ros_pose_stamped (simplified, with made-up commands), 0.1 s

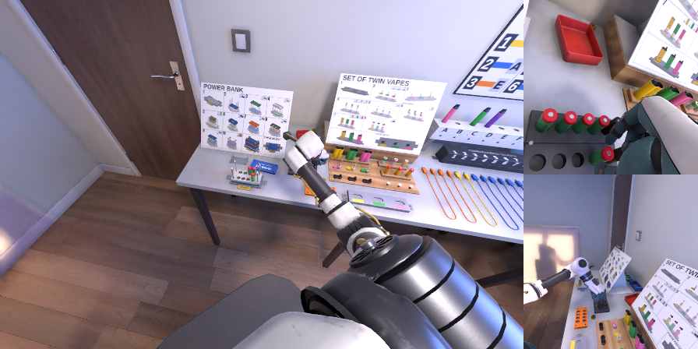R 441 -535 52, 1 0 -100, 30 -96 0, 12, tips 15 28 124, 15 66 126, 7 43 74, -10 40 66, -22 39 59. Base. Head -32 47. Camera 76 -47 646, 55 -36 -75, -53 -85 2
pose: {position: {x: 0.4415, y: -0.5348, z: 0.0521}, orientation: {x: -0.989, y: -0.150, z: -0.003, w: 0.001}}
gripper: {position: 0.0119}
thumb: {thumb_x: 0.0151, thumb_y: 0.0278, thumb_z: 0.1243}
index: {index_x: 0.0151, index_y: 0.0662, index_z: 0.1259}
middle: {middle_x: 0.0066, middle_y: 0.0434, middle_z: 0.0738}
ring: {ring_x: -0.0098, ring_y: 0.0402, ring_z: 0.0657}
little: {little_x: -0.0215, little_y: 0.0393, little_z: 0.0593}
base: {forward: 0.0000, left: 0.0000, turn_left: 0.000}
head: {pan: -0.560, tilt: 0.820}

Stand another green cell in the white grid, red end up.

pose: {position: {x: 0.4411, y: -0.5351, z: 0.0512}, orientation: {x: -0.989, y: -0.150, z: -0.003, w: 0.000}}
gripper: {position: 0.0122}
thumb: {thumb_x: 0.0152, thumb_y: 0.0277, thumb_z: 0.1243}
index: {index_x: 0.0150, index_y: 0.0660, index_z: 0.1258}
middle: {middle_x: 0.0066, middle_y: 0.0433, middle_z: 0.0736}
ring: {ring_x: -0.0099, ring_y: 0.0402, ring_z: 0.0658}
little: {little_x: -0.0213, little_y: 0.0393, little_z: 0.0594}
base: {forward: -0.0001, left: -0.0001, turn_left: 0.000}
head: {pan: -0.559, tilt: 0.821}
